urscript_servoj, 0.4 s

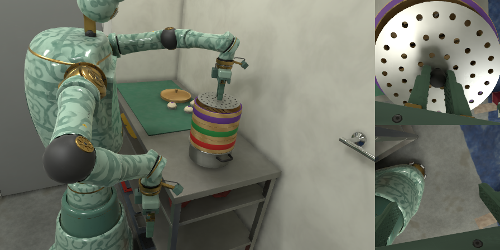R joints 46 91 -83 134 79 -72 71, 239 -380 892, -1 0 -100, 1 -100 0, 110. L joints 107 -1 -91 55 140 -118 86, 541 -12 1167, 1 -1 -100, -17 -99 0, 20. Torso joints 391. Base. Camera 180 -1006 1579, 21 86 -47, 98 -18 10
servoj([0.8034, 1.5824, -1.4524, 2.3318, 1.3763, -1.2565, 1.2347]) # right
rq_move(0) # right
servoj([1.8728, -0.0117, -1.5929, 0.9523, 2.4509, -2.0533, 1.4925]) # left
rq_move(209) # left
set_torso([0.391])
set_base([0.000, 0.000, 0.0000])

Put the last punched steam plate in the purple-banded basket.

servoj([0.8032, 1.5829, -1.4527, 2.3310, 1.3763, -1.2551, 1.2331]) # right
servoj([1.8366, 0.0191, -1.5974, 0.9965, 2.4023, -2.0141, 1.4808]) # left
rq_move(255) # left
set_base([0.000, 0.000, -0.0001])
